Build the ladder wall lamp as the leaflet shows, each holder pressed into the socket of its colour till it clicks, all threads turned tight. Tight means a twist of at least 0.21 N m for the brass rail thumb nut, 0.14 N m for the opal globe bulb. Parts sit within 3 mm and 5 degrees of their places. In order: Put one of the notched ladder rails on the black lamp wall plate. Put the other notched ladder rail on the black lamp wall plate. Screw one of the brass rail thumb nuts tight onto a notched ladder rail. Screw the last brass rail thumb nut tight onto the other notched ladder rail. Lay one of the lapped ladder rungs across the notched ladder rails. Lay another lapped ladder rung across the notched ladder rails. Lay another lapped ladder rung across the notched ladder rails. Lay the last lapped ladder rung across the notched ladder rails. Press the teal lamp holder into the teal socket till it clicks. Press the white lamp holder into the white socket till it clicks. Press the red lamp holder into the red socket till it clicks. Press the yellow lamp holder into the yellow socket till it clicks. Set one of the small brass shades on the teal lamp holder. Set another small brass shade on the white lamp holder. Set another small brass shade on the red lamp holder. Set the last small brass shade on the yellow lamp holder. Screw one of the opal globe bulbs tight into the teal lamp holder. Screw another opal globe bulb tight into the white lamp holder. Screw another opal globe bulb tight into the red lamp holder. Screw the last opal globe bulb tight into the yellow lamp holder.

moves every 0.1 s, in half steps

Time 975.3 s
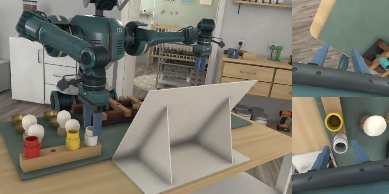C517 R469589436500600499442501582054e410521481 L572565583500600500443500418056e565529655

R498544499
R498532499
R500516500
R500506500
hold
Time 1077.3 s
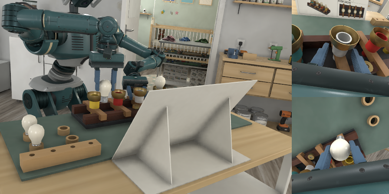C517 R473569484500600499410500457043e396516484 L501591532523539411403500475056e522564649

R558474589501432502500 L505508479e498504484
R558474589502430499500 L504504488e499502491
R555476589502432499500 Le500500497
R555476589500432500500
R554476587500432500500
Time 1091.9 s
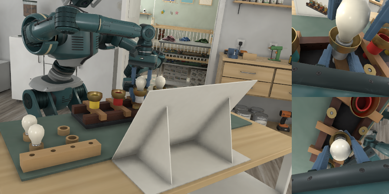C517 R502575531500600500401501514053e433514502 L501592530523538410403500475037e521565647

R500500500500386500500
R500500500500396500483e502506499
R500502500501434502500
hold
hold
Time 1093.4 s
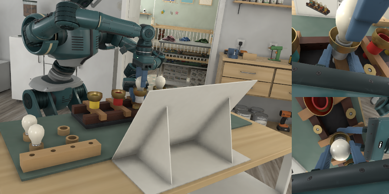C517 R502575531501600500469500595043e432510503 L501592530523538410403500475037e521565647

R500502500500616500500
R502502499500614500500e501478512
R502502499500614500500
R502502499500614500500
R502502499500614500500
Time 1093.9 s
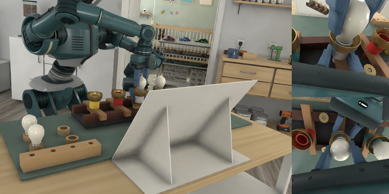C517 R502575531501600500569500573043e432505506 L501592530523538411403500475037e521565647

R502502499500614500500
R502502499500614500500e501474519
R500502497500614500500
R499502498498616501500
R499502498498616501500
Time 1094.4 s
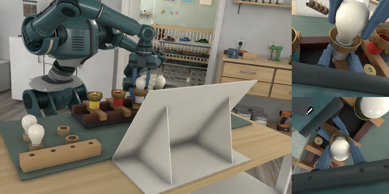C517 R502576531500600500596500474043e433499510 L501592530523538411403500475037e521565647

R499502498498614501500
R499502498498612501500
R499502498500606500500
R499502498500568500500
hold
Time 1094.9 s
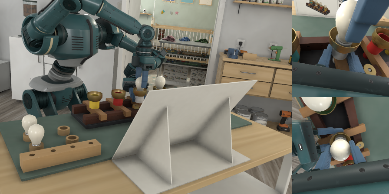C517 R502576531501600500546500411043e433494515 L501592530523538411403500475037e521565647

hold
hold
R499500498498500501510
hold
hold
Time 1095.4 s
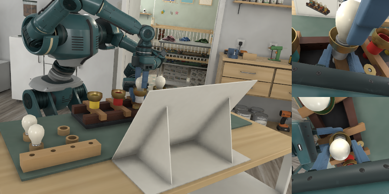C517 R502576531500600499546499411053e433494516 L501592530523538410403500475037e521565647

hold
R501500502500472500500
R501500502500426500500
R500500500500396500500
R499500498500386500500
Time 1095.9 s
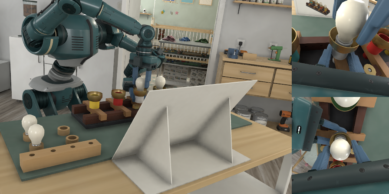C517 R502576531500600499587499450053e433497513 L501592530523538410403500475037e521565647

R500500500500382500500
R500502500500384500500
R500502500500382500500e498520484
R500500500500384500500
R498500501500386500500
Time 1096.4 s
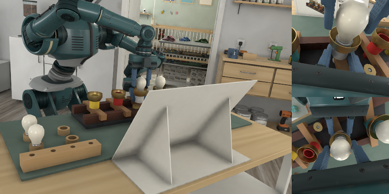C517 R502576531501600499584500554053e433503507 L501592530523538410403500475037e521565647

R500500500500382500500
R500500500500384500500
R500500500500384500500e500518490
R500500500500384500500
R500500500500384500500
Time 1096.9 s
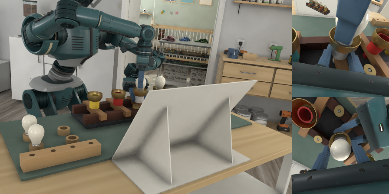C517 R502576531500600500491500600053e433509504 L501592530523538410403500475037e521565647

R500500500500384500500
R500502500500384500500e501514494
R500500500500384500500
R500500500500384500500
R500500500500410500483
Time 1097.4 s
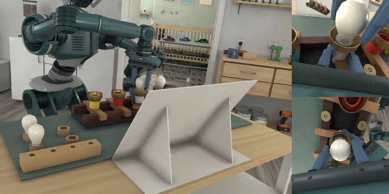C517 R502576531501600500408501540053e433514502 L501592530523538410403500475037e521565647

R500500500500458500500
R500500500
hold
R500500500500526500500
R500500500500570500500
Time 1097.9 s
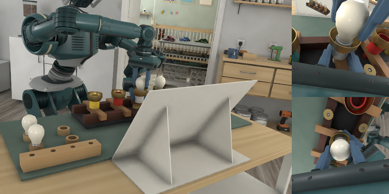C517 R502576531501600500410501544044e433514502 L501592530523538410403500475037e521565647

R500500500500600500490e500482507
R500500500500610500500
R500500500500610500500
R500500500500610500500
R500500500500612500500e500480510
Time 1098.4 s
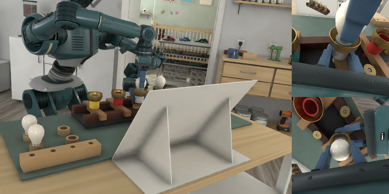C517 R502576531500600500491500600043e433510503 L501592530523538410403500475037e521565647

R500500500500612500500
R500500500500612500500
R502500499500612500500
R502500499500612500500
R502500499500612500500e500476514
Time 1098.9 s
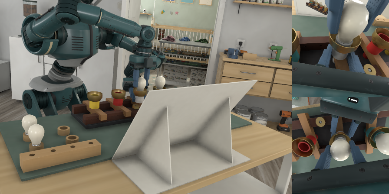C517 R502576531500600500582500557043e433505506 L501592530523538411403500475037e521565647

R500500497499596498500
R500500497499568498500
R500500497500548500500
R502500499500544500500
R500500500500544500500
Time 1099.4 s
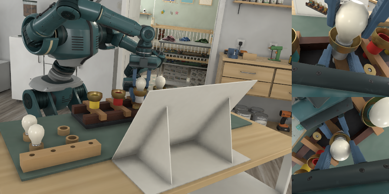C517 R502576531500600500600500504044e433501509 L501592530522538410403500476037e521564647

R499500498500544500500
R500500500500538500500
hold
R500500500
hold
hold
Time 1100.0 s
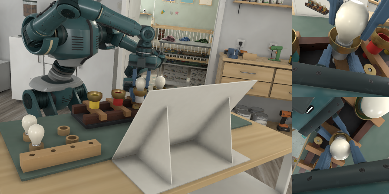C517 R502576531500600500599500485043e433500510 L501592530521538410403500477037e521564647

R500500500500504500514 L500500500500496500519
hold
L500500500
hold
hold
hold
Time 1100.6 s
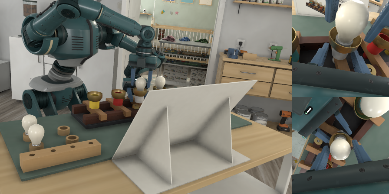C517 R502576531500600500599500484057e433500510 L501592530523538410403500475056e521565647

R500488500 L499496508
R500464500 L493490525
R499438498 L490484539
R495418496500496500500 L489480544
R482414485500482500500 L490482541
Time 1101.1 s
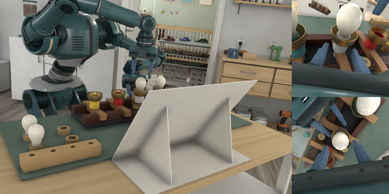C517 R502564530501600500599499485057e430496510 L500589537523538410403500475056e522564653

R464420466500466500500 L488482542e505480531
R444444449500450500500 L480482538e504484527
R432472435500436500500 L471480532
R426498430500430500504e423510446 L463486516
R425514428501428502500 L455492492
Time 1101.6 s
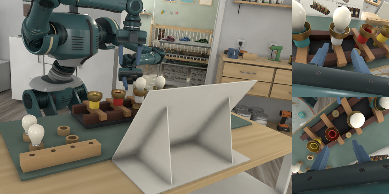C517 R487552516501600500595499533060e413493500 L493584546523538410403500475056e522562658

R425520428498428501500 L452498473
R426522430498430501500 L453500465
R426522430500428500500 L456502462
R426522430501428502500 L457502464e488512435
R425522428500428503500 L459502466
